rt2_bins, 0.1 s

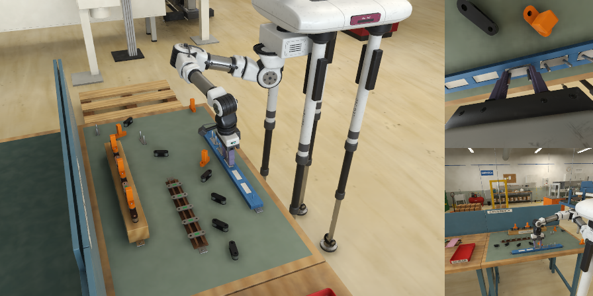R 534 288 899, -8 -3 -100, -1 -100 3, 43. Base. Camera 990 1347 1738, -31 -76 -57, -93 37 1

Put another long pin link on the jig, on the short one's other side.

0 128 128 127 128 128 128 186 128 128 128
